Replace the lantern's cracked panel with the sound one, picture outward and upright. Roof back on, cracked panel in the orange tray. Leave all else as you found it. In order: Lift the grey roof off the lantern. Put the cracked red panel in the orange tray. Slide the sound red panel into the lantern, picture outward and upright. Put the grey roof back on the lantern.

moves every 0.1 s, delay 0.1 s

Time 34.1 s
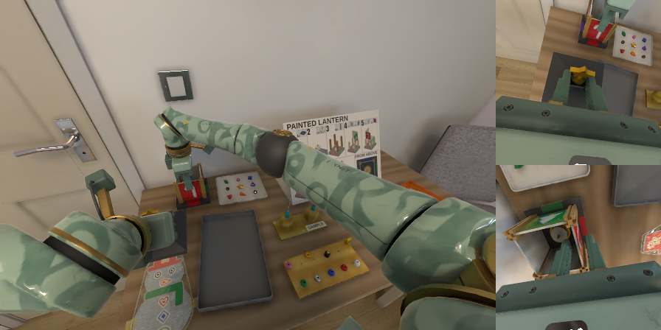C538 R452607364499600499527499404024e516551330 L454580311481571568597500526024e400517251 E468538

R501484500e500495501
R504473500
R509466501500501500507 L500499500
R522466504500502500500 L500499505
R536472506500503500507 L500499513
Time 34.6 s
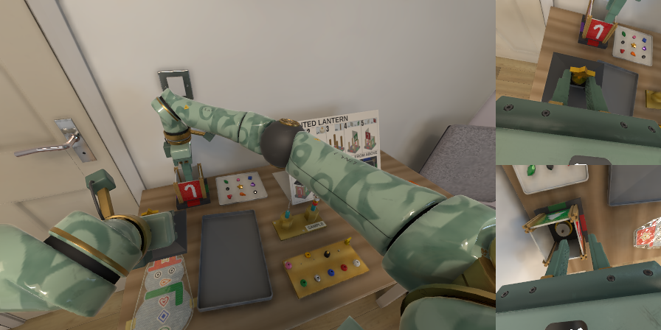C538 R457593365499600499526500404031e522544333 L454580312481571568597500526024e400518252 E468538

R545475507500504500500 L500499526
R549475508499504499507 L499499537
R549475508499504499500 L497500545
R549475508499504500507 L497500549
R550475508499504500500e543490503 L497499551501499500500e517510517
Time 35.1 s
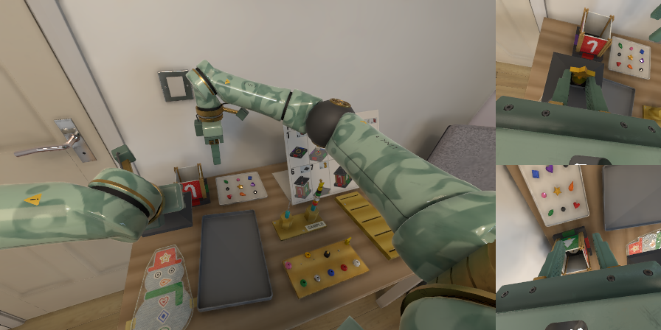C538 R482579370499600499519500402052e547538340 L452580333481571568596501526024e404523257 E468538

R549474508499504500506e541490500 L498499551
R546476507500504499500 L497499551
R541478506500504499500 L497499551
R531484505 L497499551
R520490503499501500500 L498499549
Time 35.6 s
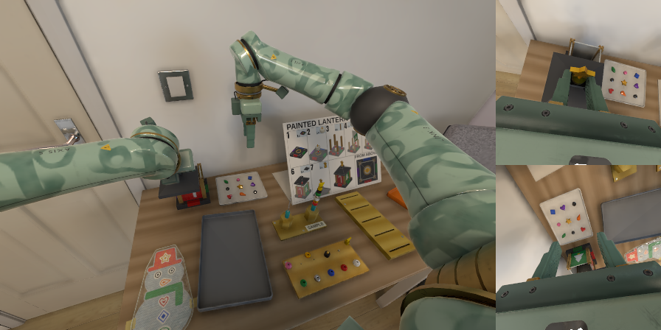C538 R504568374499600500513500401058e565532339 L451580361480571568596501527024e417531267 E468538

R509495501 L498501542
L498502531
R500499499 L499505517
L500508507
hold
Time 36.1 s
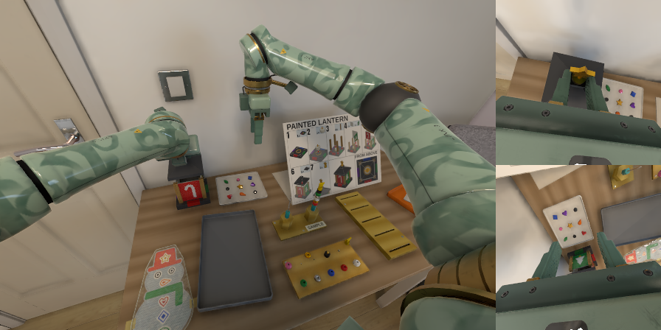C538 R507566374499600499513499401058e567531338 L450583375480571568596501527024e429538273 E468538

L500501500
L500499499
hold
L500500499
L500504499
L500509499
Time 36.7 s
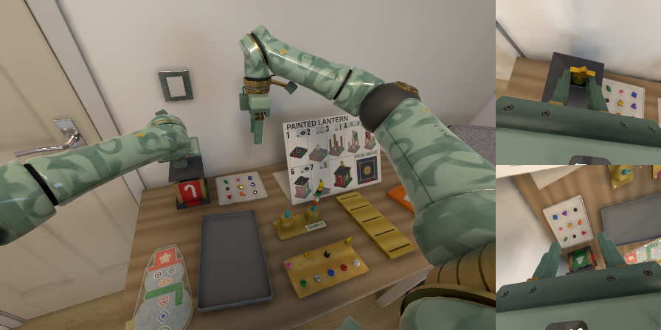C538 R506566374499600499513499401058e567531338 L450585375480571568596501527024e429538273 E468538

L500511499
L501510499
L501508499e502501501
L500506500500499500522
L500503500
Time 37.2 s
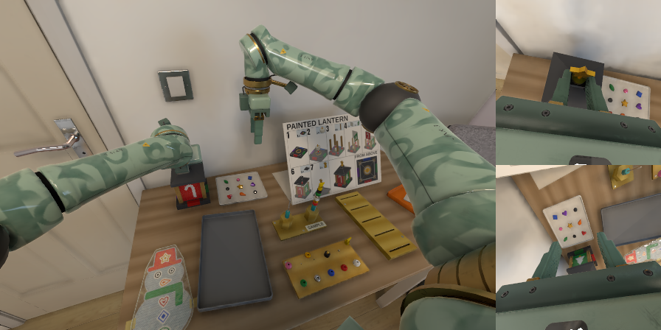C538 R506566374499600499513499401058e567531338 L450590375480570568596501528033e430540273 E468538

hold
hold
L500499499
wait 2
L501495495
L503489490500500500506
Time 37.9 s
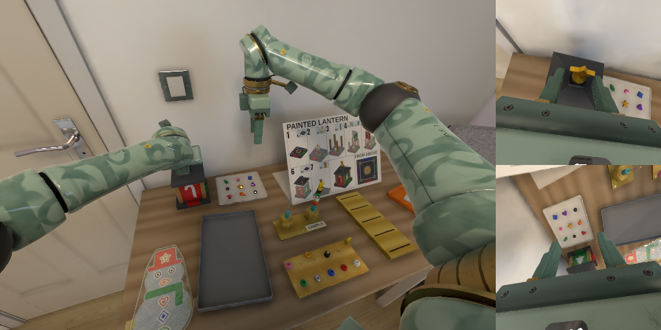C538 R506566374499600499513499401058e567531338 L450590374480571568596501528046e429540273 E468538

L505479482
L507471476500500500514
L507466474
L506465477499500500505
L505473484e493478493
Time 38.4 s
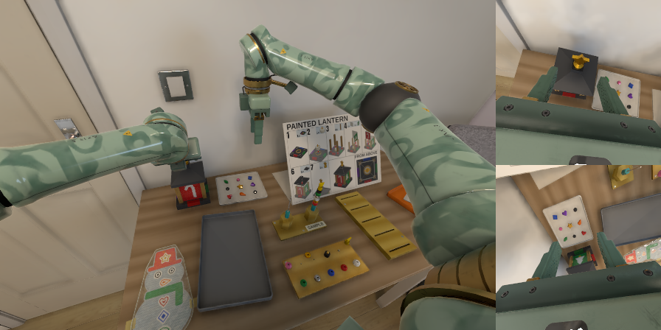C538 R506566374499600499513499401058e567531339 L453575363480570568596500528070e420529269 E468538

L503483490
L501491495500500500500
hold
hold
hold
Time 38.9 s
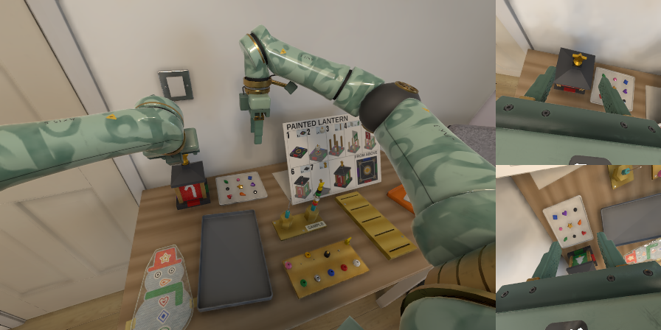C538 R506566374499600499513499401058e567531338 L454571361480571568596500528070e419525267 E468538

hold
hold
hold
hold
hold
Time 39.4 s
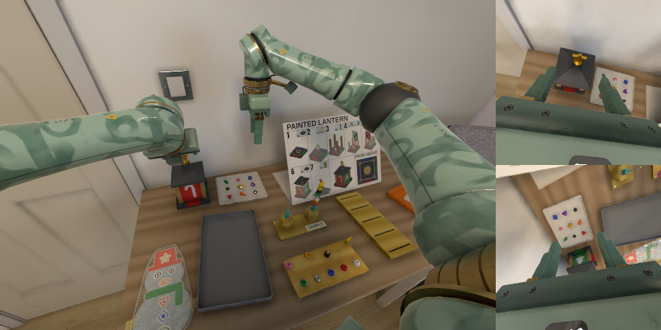C538 R506566374499600499513499401058e567531338 L454571361480571568596500528070e419525267 E468538

hold
hold
hold
hold
hold
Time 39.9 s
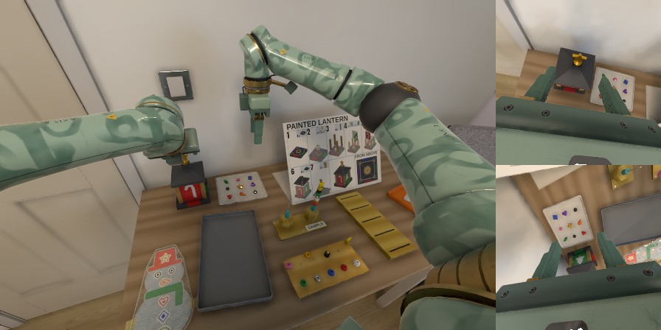C538 R506566374499600499513499401058e567531338 L454571361480571568596500528070e419525267 E468538

done
